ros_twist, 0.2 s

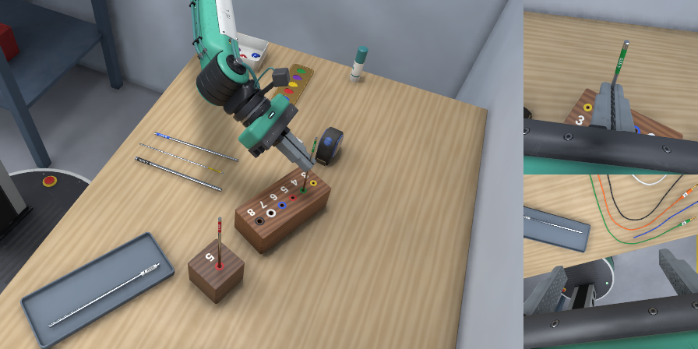R 595 -366 327, 0 0 -100, 0 -100 0, 110. L 809 160 140, 86 -3 -50, -4 -100 0, 2. Camera 941 -374 783, -23 57 -79, 88 46 8

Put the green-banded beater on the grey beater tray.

right_twist: {linear: {x: 0.000, y: 0.000, z: 0.000}, angular: {x: 0.00, y: 0.00, z: 0.00}}
right_gripper: {position: 0.110}
left_twist: {linear: {x: 0.003, y: -0.001, z: 0.092}, angular: {x: 0.00, y: 0.00, z: 0.00}}
left_gripper: {position: 0.000}
